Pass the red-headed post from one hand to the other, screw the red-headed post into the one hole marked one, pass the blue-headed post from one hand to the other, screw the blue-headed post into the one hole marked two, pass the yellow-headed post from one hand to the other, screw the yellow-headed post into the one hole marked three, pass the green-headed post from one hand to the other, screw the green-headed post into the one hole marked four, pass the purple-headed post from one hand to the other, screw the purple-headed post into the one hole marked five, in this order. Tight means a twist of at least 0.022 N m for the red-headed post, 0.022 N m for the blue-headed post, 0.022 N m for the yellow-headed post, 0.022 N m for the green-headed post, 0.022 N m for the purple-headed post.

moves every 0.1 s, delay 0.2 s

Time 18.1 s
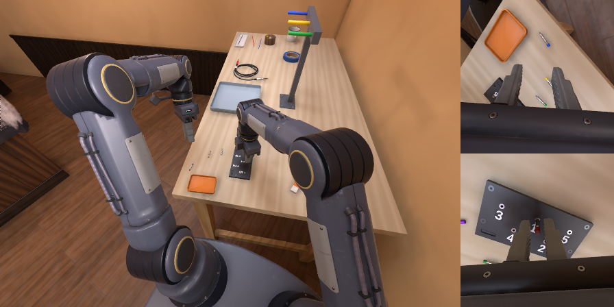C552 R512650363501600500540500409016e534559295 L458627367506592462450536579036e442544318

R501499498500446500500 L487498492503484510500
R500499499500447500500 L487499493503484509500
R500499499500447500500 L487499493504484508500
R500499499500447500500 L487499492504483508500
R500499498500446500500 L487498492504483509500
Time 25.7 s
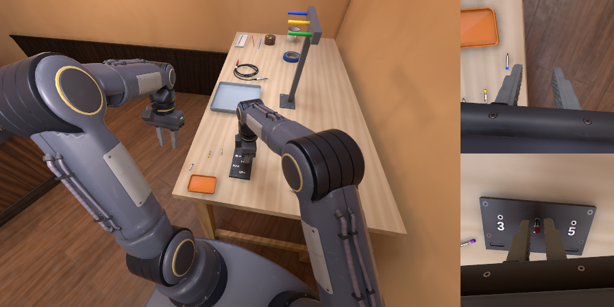C552 R511650363501600500510500400016e530560294 L443627360493596475404500528036e439537303

R500499499500446500500
R500499499500447500500
R501499499500447500500
R501499498500446500500
R500500498500446500500
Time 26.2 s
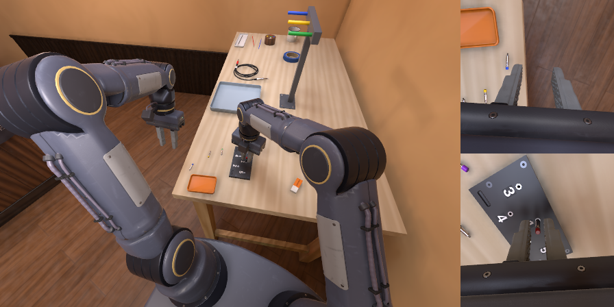C552 R511650363500600500590500456016e538560296 L443627360493596475404500528036e439537303

R500500499500447500500
R500499499500446500500
R501499499500446500500
R501499499500446500500
R500499499500446500500
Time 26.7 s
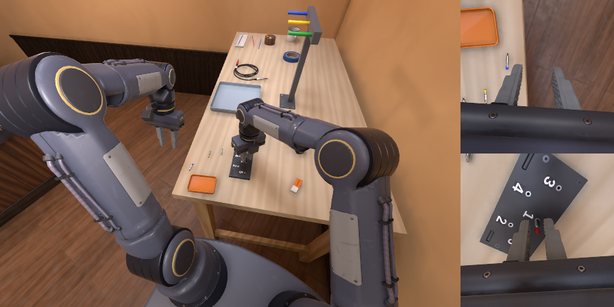C552 R511650363500600500585500553016e546562299 L442627360493596475404500528036e439537303

R500499499500447500500
R500500499500446501500e515510507
R500500498500447501500
R501499498500447500500
R500499499500446500500
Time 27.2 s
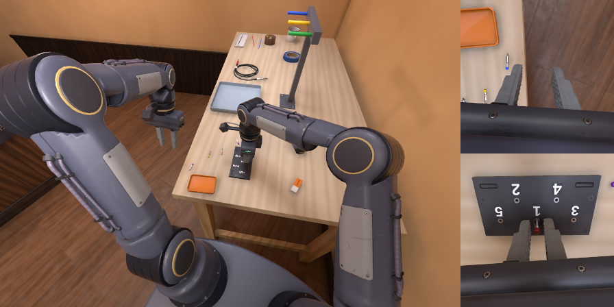C552 R511650363499600500500500600016e553565302 L443627360493596475404500528036e439537303

R501499499500447500500
R501500499501446500500
R501500498501447500500
R500499499500446500500
R500499499500447500500
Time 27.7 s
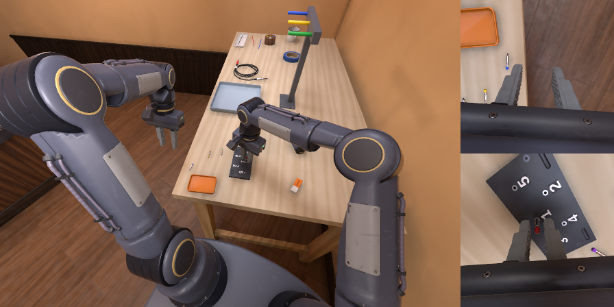C552 R512650363500600500415500553016e559569304 L442627360493596475404500528036e439537303

R501499499500449500500
R501500499500468500500
hold
hold
R500499498500500500484
